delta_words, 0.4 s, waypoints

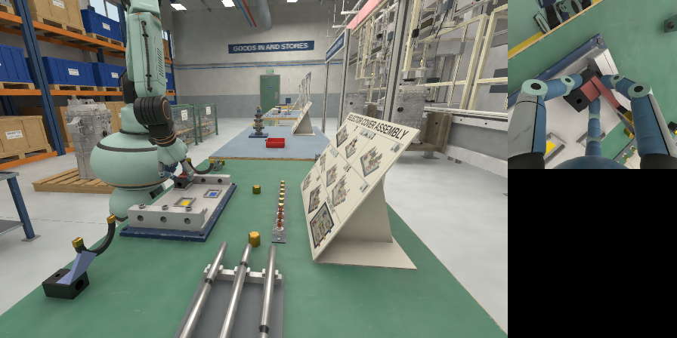R -247 253 763, 7 87 48, 91 -26 33, 31, tips 0 -24 145, 16 11 147, -22 17 146. Base. Camera 1120, 0 29 96, 100 2 0

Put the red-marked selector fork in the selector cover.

R left 1 down 2 away 2 tipnear 4 close 15t500513495i491494496m516485491 B500500500
